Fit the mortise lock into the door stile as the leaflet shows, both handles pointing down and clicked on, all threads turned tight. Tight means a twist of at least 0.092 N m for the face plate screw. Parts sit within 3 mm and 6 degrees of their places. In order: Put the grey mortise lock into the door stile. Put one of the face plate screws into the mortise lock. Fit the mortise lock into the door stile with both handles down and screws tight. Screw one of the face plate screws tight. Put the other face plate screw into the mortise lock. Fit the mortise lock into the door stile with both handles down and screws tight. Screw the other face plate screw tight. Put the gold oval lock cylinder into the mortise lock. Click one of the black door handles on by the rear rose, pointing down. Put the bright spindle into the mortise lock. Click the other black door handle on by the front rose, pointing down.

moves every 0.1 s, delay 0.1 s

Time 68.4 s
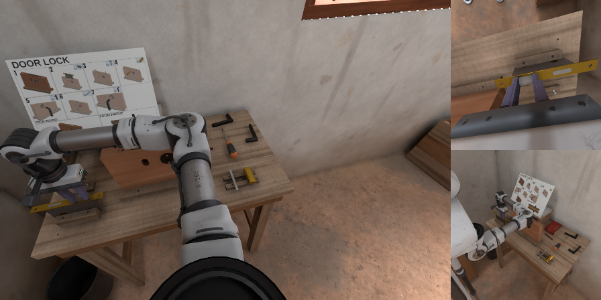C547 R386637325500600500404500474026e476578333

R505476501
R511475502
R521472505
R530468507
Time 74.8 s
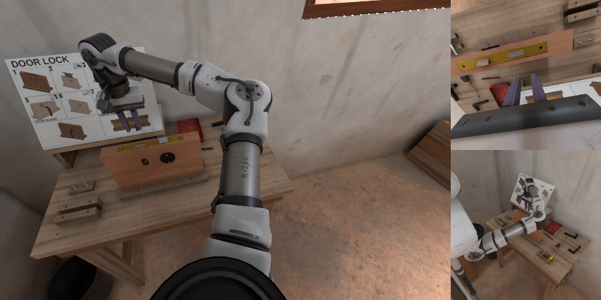C547 R423603367500600499404500473022e506558333

R453526494
R454528490
R456529487
R457529485
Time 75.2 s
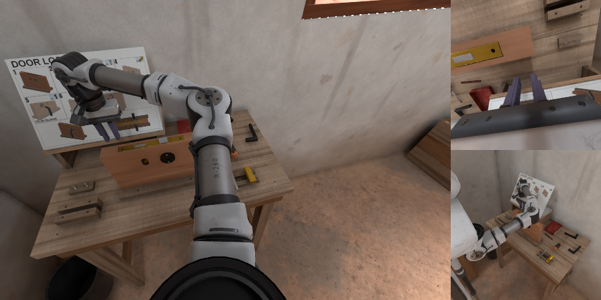C547 R403614365500600499404500474022e488563334

R459530483
R460531481
R462532480
R463533480
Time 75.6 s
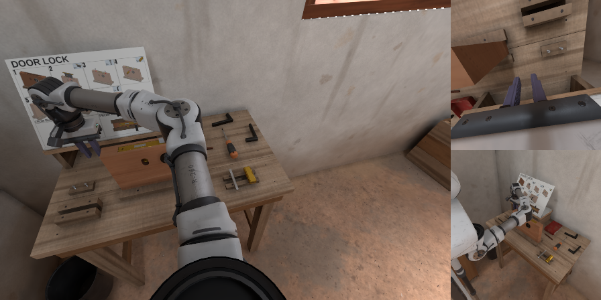C547 R386626358500600500404500474022e472569332

R467535481
R473535483
R484530490
R493524496
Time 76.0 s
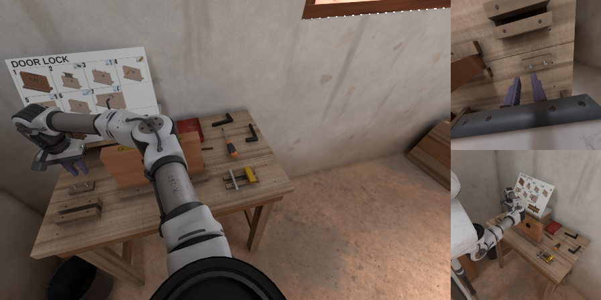C547 R372641350500600500404500474022e460577327

R498513499
R500504500
hold
hold
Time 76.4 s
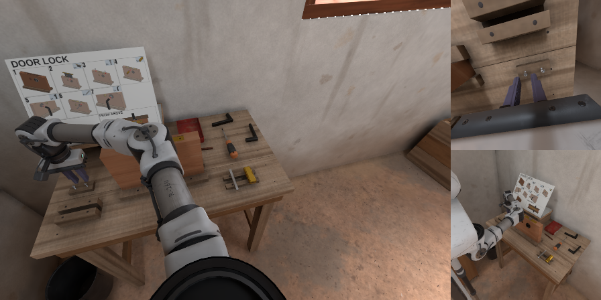C547 R370647349500600500404500474022e458580326

R500507500
R500513499
R500515499
R500512500
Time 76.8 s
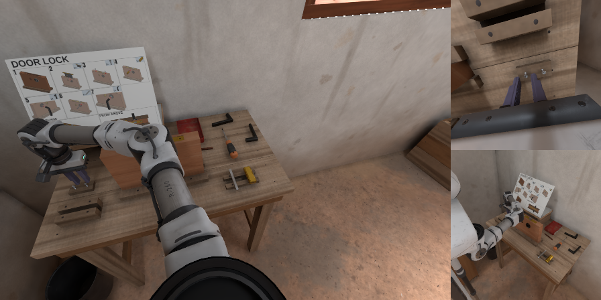C547 R370650349500600500404500474022e458581326

R500507500
hold
hold
R500500500500500500478
hold
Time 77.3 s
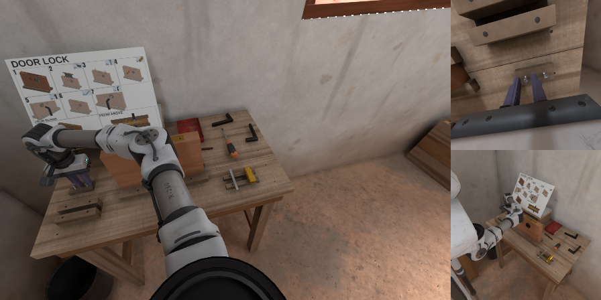C547 R370653349500600500404500474022e457583326

hold
hold
hold
hold
hold
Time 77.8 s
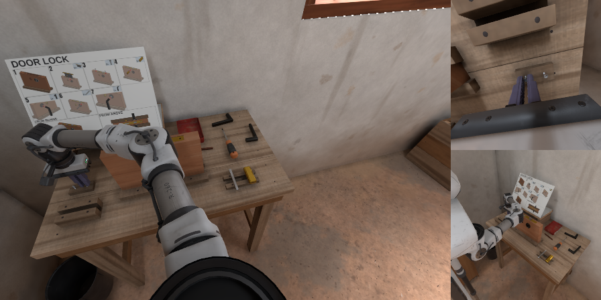C547 R370653349500600500404500474008e457583326

hold
R500488500
R501476500
R504470501
R509470501
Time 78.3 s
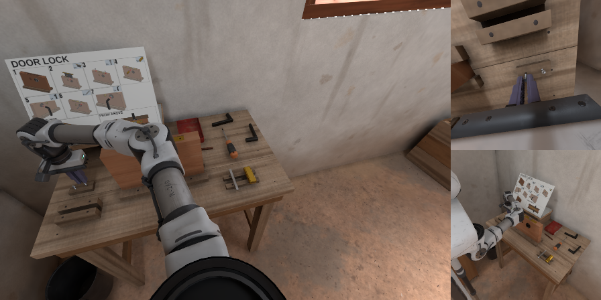C547 R370647349500600500404500474008e458581327

R516464502
R522456503
R526452503
R527452502
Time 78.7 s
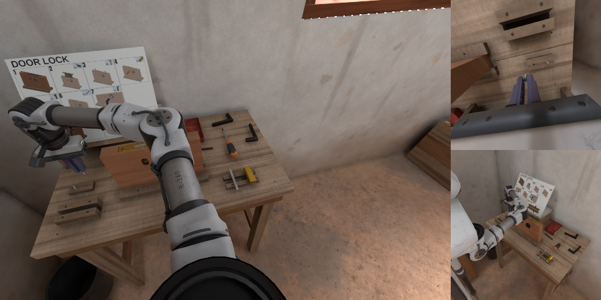C547 R378631350499600500404499474008e465572330

R528454501
R530454501
R533456501
R537460501
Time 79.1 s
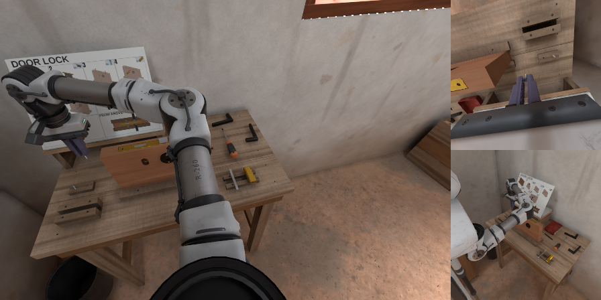C547 R390611350499600500404499474008e477562332

R542467501
R546475502
R548487503
R544499503500500499500
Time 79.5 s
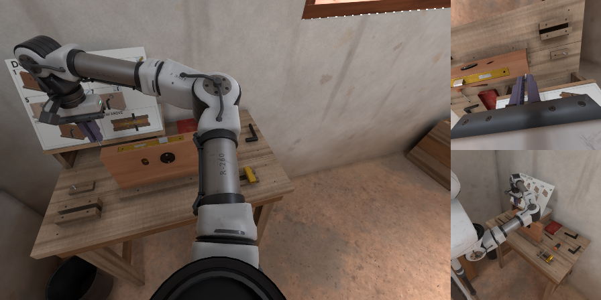C547 R408598351499600500404499473008e493555332

R529509503
R514514502
R504511501
R501504500
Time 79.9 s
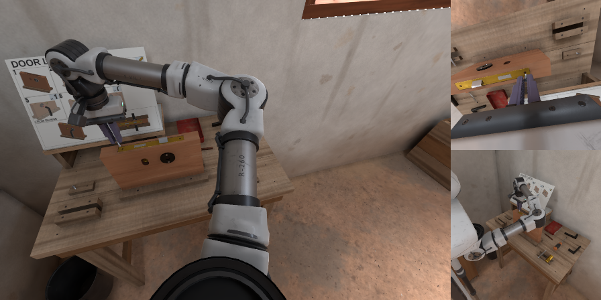C547 R419602352500600500404500473008e506555332

hold
hold
hold
R500502500499500500500
R501504500
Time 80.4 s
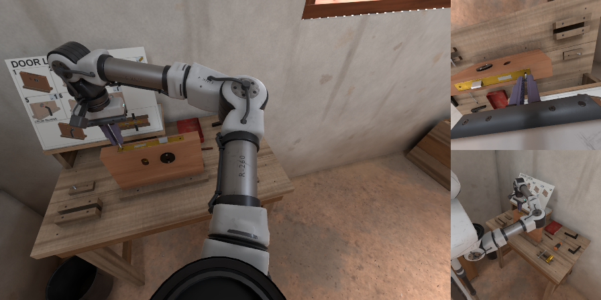C547 R419602352500600500404500473008e506556332

R501506500
R501506500
R500506500
R500506500
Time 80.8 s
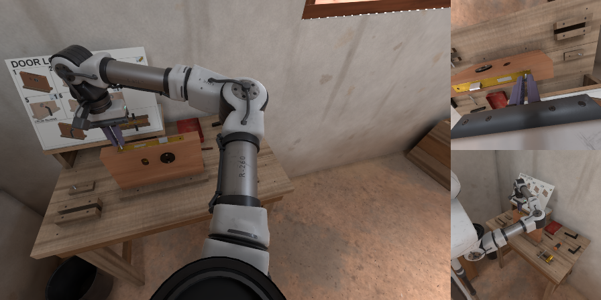C547 R419604352500600500404500473008e507557332

R500506500
R500505500
R500505500
R500505500
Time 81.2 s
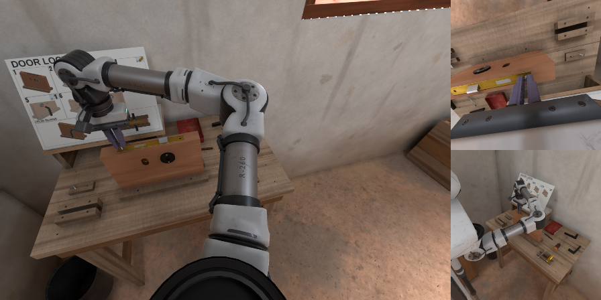C547 R419606352500600499404500473008e507558333

hold
R500502500
R500500500
hold
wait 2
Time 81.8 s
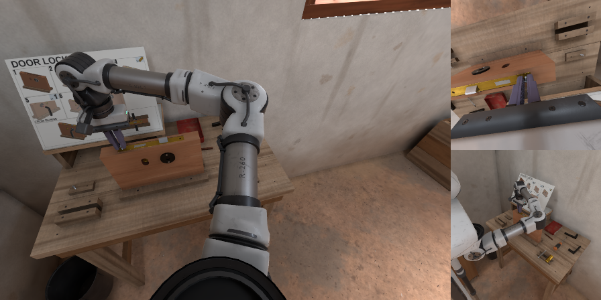C547 R419607352500600500404500473008e507559333

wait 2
R500500500500525500500
R500500500500549501500
R500500500500560501500
R501500501500561500500
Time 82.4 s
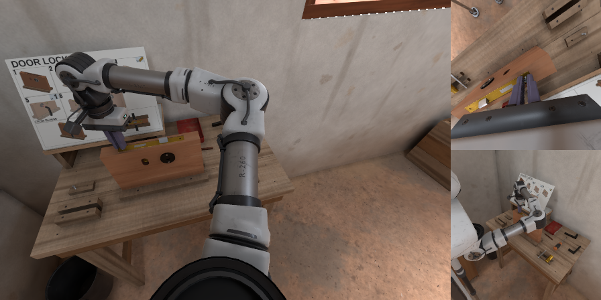C547 R419607352499600500402500518008e507557332

R501500501500561500500
R501500500500561500500
R501500500500561500500
R502500500500561500500
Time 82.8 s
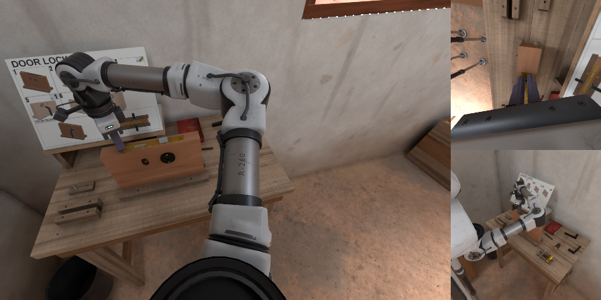C547 R419607352499600500451500587008e507553331

R502500500500561500500
R502500500500561500500e500493498
R502500499500561499500e499499500
R502500499500561499500
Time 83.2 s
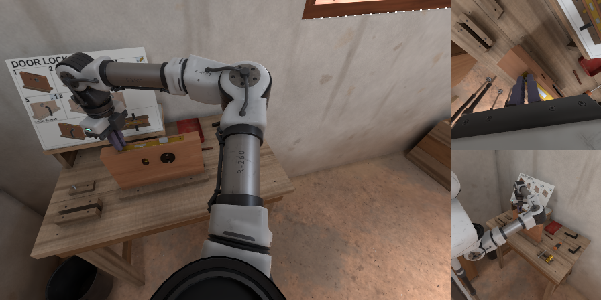C547 R419608352499600500537500593008e507548330

R502500499499561500500e499500500
R502500499499561500500e500501500
R502500499499561500500
R502500498500561499500e499500500
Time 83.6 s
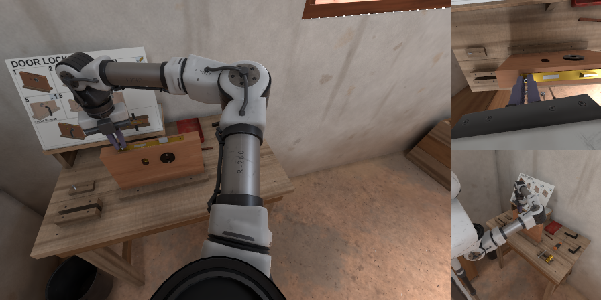C547 R419607352500600500595500531008e507548330

R501500498500561499500e500503501
R501500498499561500500e499502501
R501500498499561500500e500503501
R501500498499560500500
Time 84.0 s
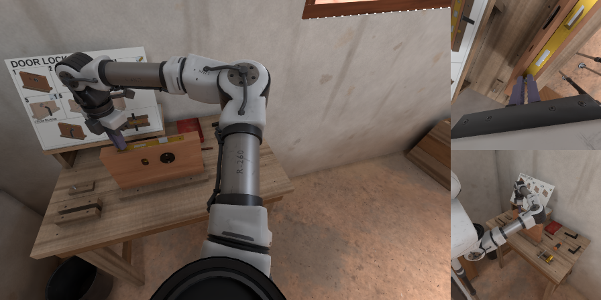C547 R419608352500600500584500446008e507548330

R501500498500560500500
R500500499500557500500
R500500499499537500500
hold
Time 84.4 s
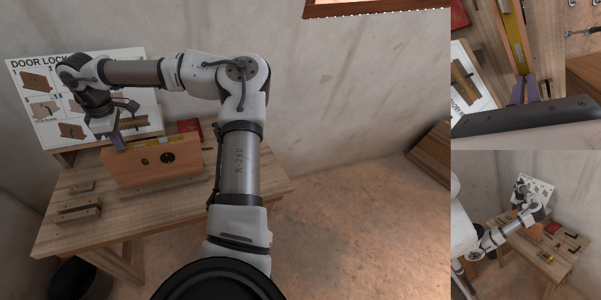C547 R419608352500600500517500402008e506545329

R500500499500502500500
Re501503501
hold
hold
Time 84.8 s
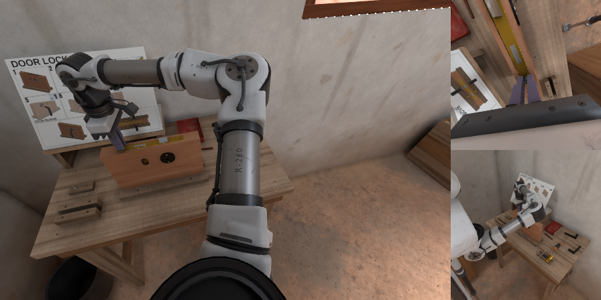C547 R419608352500600500512500401008e506544328

R500500499500500500510
R500500499500500500508
hold
hold
hold
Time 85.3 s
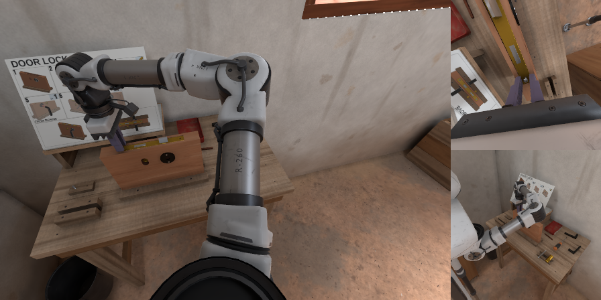C547 R419608352500600500512500401018e507544328

hold
R500500500499496500500
R500500500500475500500
R500500500500453500500
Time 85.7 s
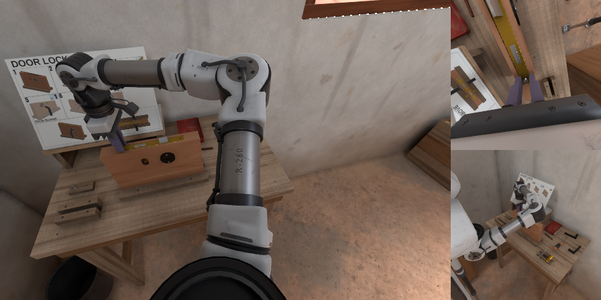C547 R419607352500600499518499402016e507545329

R500500500500442500500
R500500501500440499500
R500500500500439499500
R500500500500439500500
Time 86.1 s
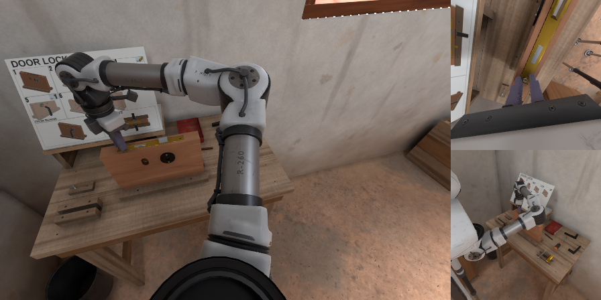C547 R419607352501600500585499447016e507549330

R500500500500439500500
R500500500500439500500
R499500500500439500500e500514504
R500500500500439500500
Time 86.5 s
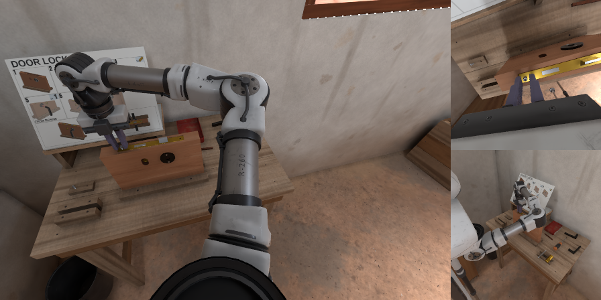C547 R419607352500600500595500532016e507554332

R500500500500439500500
R500500500500439500500
R500500500500439500500
R500500500500439500500
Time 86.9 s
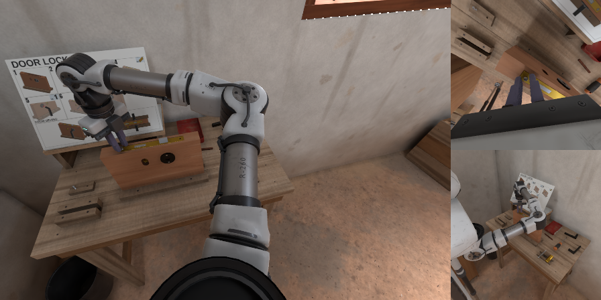C547 R419608352500600500536500593016e507559333

R500501500500439500500
R500500500500439500500
R500500500500439500500
R500500500500439500500e497511502
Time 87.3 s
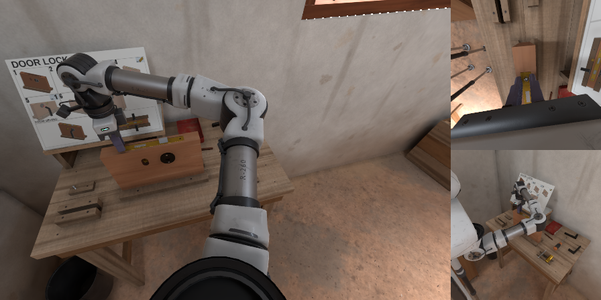C547 R419608352499600500450500587016e507562333

R500500500500439500500
R500500500500439500500
R500500500501439500500e500492499
R500500500501439500500
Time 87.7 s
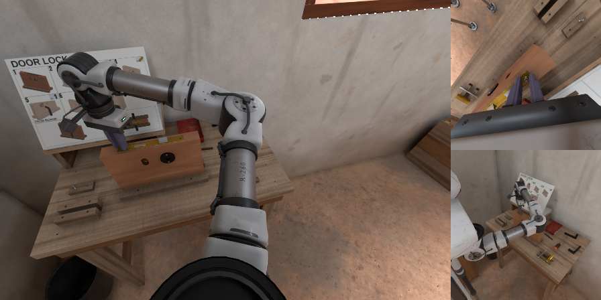C547 R419608352499600499401499517016e507566334

R500500500500439499500
R500500500500443499484
R500500500500464500500
R500500500500486500500
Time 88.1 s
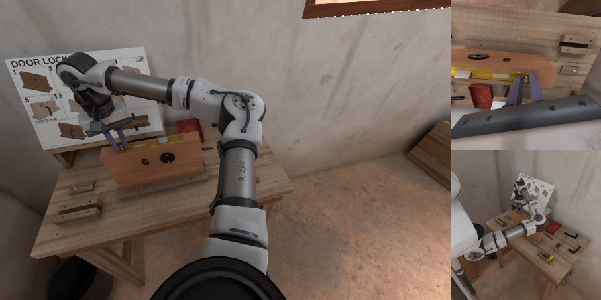C547 R419607352500600499421500439016e507565334

hold
hold
hold
R500500500500504500500
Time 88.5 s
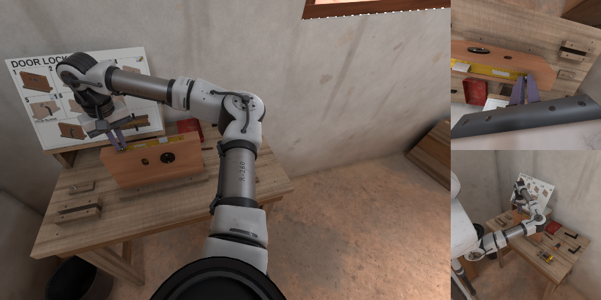C547 R419607352500600499424499435008e506565334

R500500500500525500500
R500500500500547500500
R500500500500559500500
R500500500500561500500
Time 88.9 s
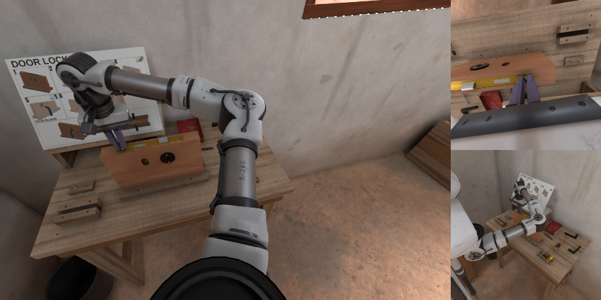C547 R419607352500600499403500474008e507564334

R500500501500562500500
R501500501500562500500
R501500501501562500500
R501500500501562500500
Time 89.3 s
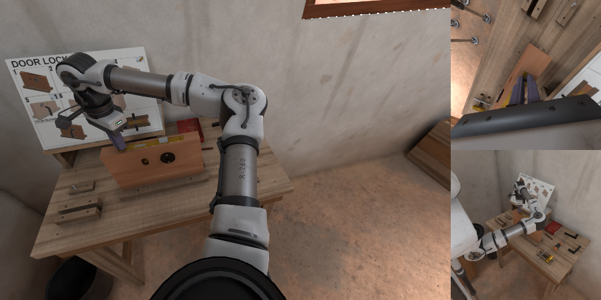C547 R419608352500600499420500559008e507561333

R501500500500561500500
R502500500500561500500
R502500500500562500500
R502500500500562500500
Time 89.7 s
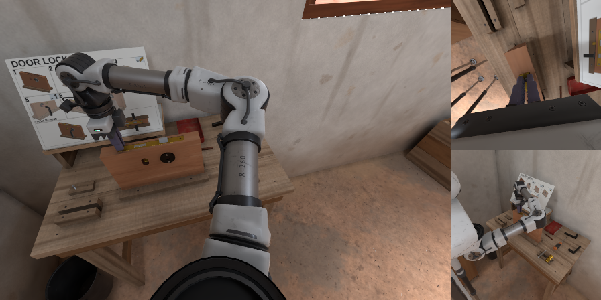C547 R419608352499600500495500600008e507556332

R502500499500562500500
R502500499500561499500
R502500499499561499500
R502500499499562500500
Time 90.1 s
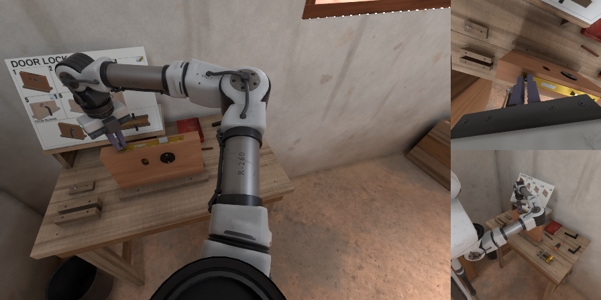C547 R419608352500600501575500566008e507551331

R502500498500562500500e499490497
R502500498500561500500e500500500
R501500498499561500500
R501500498499561500500e499502501
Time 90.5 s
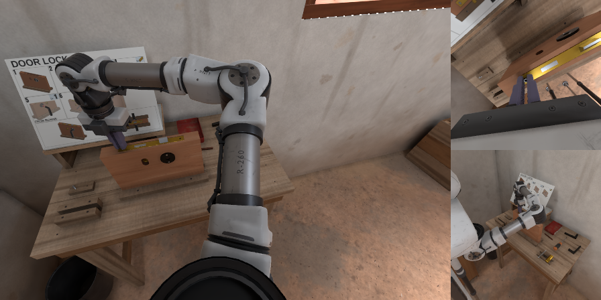C547 R419608352500600501599500483008e507548330

R501500498499562500500e499504502
R501500498499562500500
R500500498499561500500
R500500499500557500500
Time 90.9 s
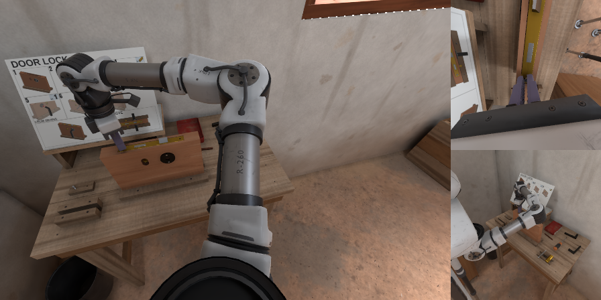C547 R419608352500600500549500413008e507548329

R500500499500537500500
hold
hold
hold
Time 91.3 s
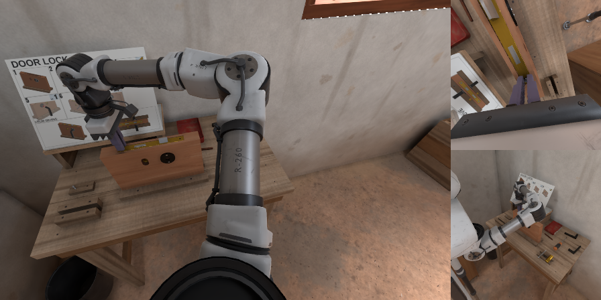C547 R419608352500600500507500400007e506544328

R500500499500500500510
R500500499500500500509
hold
R500500499499500500500
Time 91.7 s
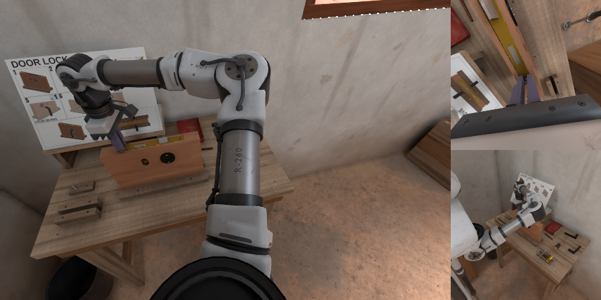C547 R419608352501600500507500400007e506544328

hold
hold
R500500501500487500500
R500500501500463500500
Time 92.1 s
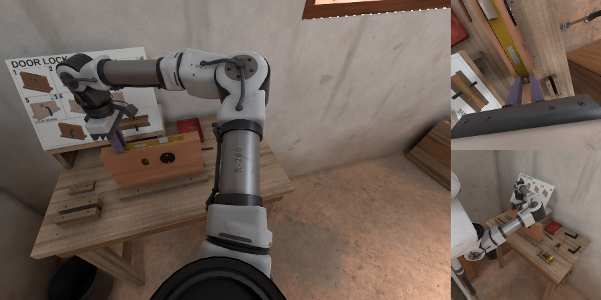C547 R419608352501600499509499400016e506544328

R500500500500445500500
R500500500500439500500e502518506
R500500500500439500500
R500500500500439500500
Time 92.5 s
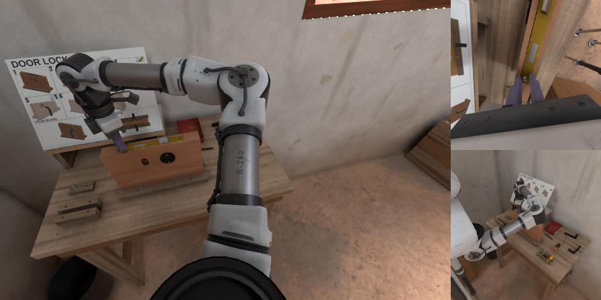C547 R419608352501600499576499435016e507549330

R500500500500439500500
R500500500500438500500
R500501500500438500500
R500500500500439500500
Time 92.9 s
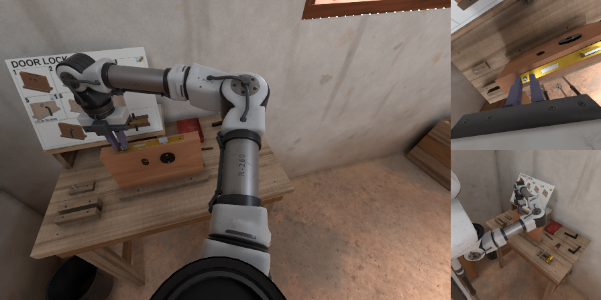C547 R419608352500600500598500518016e507554332

R500500500500439500500
R500500500500438500500
R500500500500438500500
R499500500500439500500
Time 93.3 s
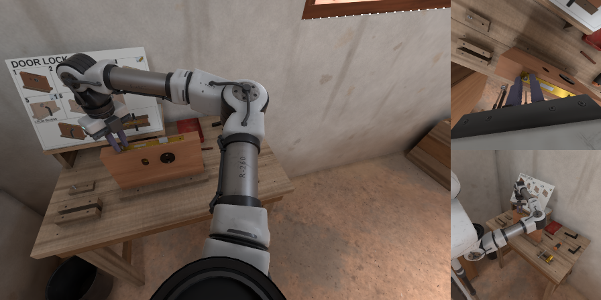C547 R419608352500600500548500588016e507558333

R500500500500439500500
R500501500500438500500e499511502
R500500500500438500500
R500500500500439500500
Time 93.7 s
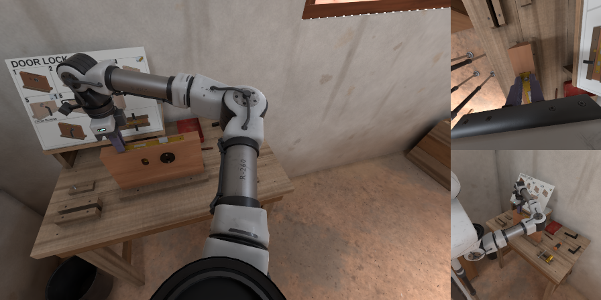C547 R419608352500600500462500593016e507562333

R500500500500439500500
R500500500500439500500
R500500500500438500500
R500500500500438499500e501495499
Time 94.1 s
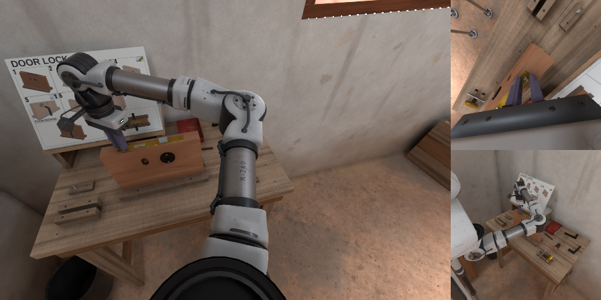C547 R419608352499600499404500529016e507565334

R500500500500439500500
R500499500500439500500
R500500500500452500484
R500501500500475500500
